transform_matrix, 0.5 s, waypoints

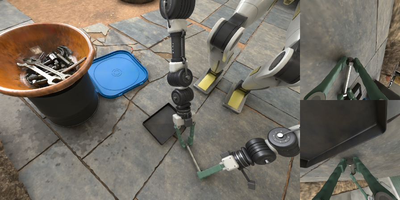R 462 5 24, 34 54 -77, -84 54 1, 23. L 539 134 30, 59 -36 -73, 60 -42 68, 23. Camera 792 -37 747, -47 -29 -83, -62 78 8
right matrix: -0.421 -0.842 0.337 0.462 -0.645 0.539 0.541 0.005 -0.638 0.010 -0.770 0.024; gripper: 0.023
left matrix: 0.547 0.598 0.586 0.539 0.837 -0.416 -0.356 0.134 0.031 0.685 -0.728 0.030; gripper: 0.023

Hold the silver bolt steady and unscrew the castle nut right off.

right matrix: -0.410 -0.851 0.327 0.461 -0.663 0.525 0.534 0.004 -0.626 0.002 -0.780 0.006; gripper: 0.000
left matrix: 0.553 0.609 0.569 0.531 0.832 -0.438 -0.340 0.139 0.042 0.661 -0.749 0.011; gripper: 0.000
